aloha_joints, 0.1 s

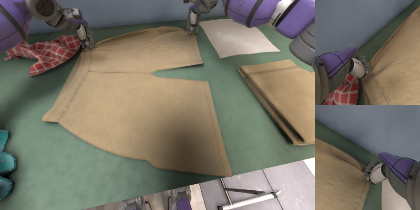R joints 120 39 -81 67 60 -63 41, 731 -259 15, 1 0 -100, 99 -14 1, 0, tips 15 47 120, 23 56 124, 4 56 124, -12 52 122. L joints 122 39 -86 79 65 -60 38, 697 172 16, 1 0 -100, -99 15 -1, 0, tips 16 -52 119, 22 -56 125, 4 -52 123, -12 -51 122. Torso joints 256. Base. Head -10 59. Camera 196 -12 323, 51 -9 -85, -18 -98 0
[2.133, 0.681, -1.493, 1.384, 1.126, -1.039, 0.657, 0.00, 0.016, -0.052, 0.119, 0.022, -0.056, 0.125, 0.004, -0.052, 0.123, -0.012, -0.051, 0.122, 2.094, 0.674, -1.408, 1.162, 1.041, -1.098, 0.710, 0.00, 0.015, 0.047, 0.120, 0.023, 0.056, 0.124, 0.004, 0.056, 0.124, -0.012, 0.052, 0.122, 0.256, 0.000, 0.000, 0.000, -0.178, 1.023]

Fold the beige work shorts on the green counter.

[2.130, 0.678, -1.496, 1.381, 1.129, -1.043, 0.654, 0.00, 0.020, -0.076, 0.104, 0.019, -0.032, 0.113, 0.004, -0.044, 0.120, -0.012, -0.050, 0.122, 2.093, 0.672, -1.409, 1.160, 1.045, -1.103, 0.707, 0.00, 0.020, 0.075, 0.104, 0.019, 0.034, 0.115, 0.005, 0.045, 0.119, -0.012, 0.052, 0.122, 0.256, 0.000, 0.000, 0.000, -0.180, 1.022]
